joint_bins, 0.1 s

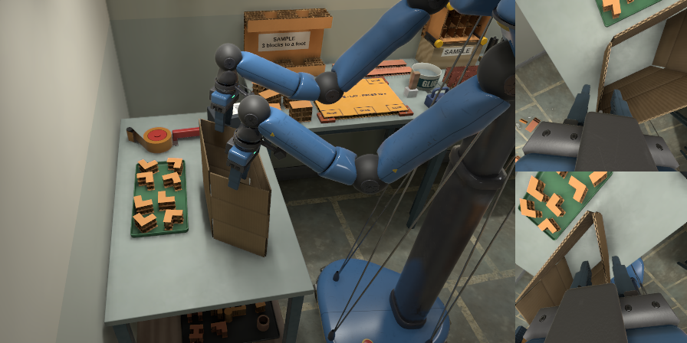R joints -4 34 83 0 -112 31, 632 -176 287, 9 1 -100, -45 -89 -5, 38. L joints -14 28 94 0 -112 -14, 592 83 290, 17 -5 -98, -47 -88 -4, 38. Torso joints 834. Base. Camera 611 912 1048, -6 -75 -66, -100 6 3

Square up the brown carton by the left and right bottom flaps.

128 129 118 128 132 128 103 128 131 114 128 128 128 103 128 128 128 128
